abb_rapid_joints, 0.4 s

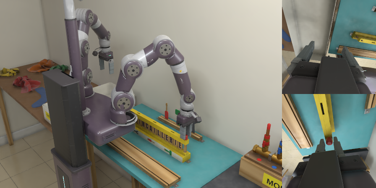R joints 32 18 30 114 1 19 -123, 323 -350 992, 0 1 -100, 100 0 0, 31. L joints 30 4 13 115 0 48 -30, 334 347 1150, 0 0 -100, 0 -100 0, 94. Torso joints 805. Base. Camera -705 -1256 1860, 58 70 -42, 76 -64 -2
T_ROB_R: MoveAbsJ [31.9,17.7,30.0,113.5,1.5,19.2,-123.4], vmax, fine, tool0;
T_ROB_R: g_MoveTo 31.0;
T_ROB_L: MoveAbsJ [30.3,3.9,13.1,114.8,0.1,48.3,-30.4], vmax, fine, tool0;
T_ROB_L: g_MoveTo 94.0;
Set_torso [805.0];
Set_base [0.0,0.0,0.0];

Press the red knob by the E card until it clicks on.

T_ROB_R: MoveAbsJ [31.8,18.3,30.5,113.4,1.1,17.9,-122.9], vmax, fine, tool0;
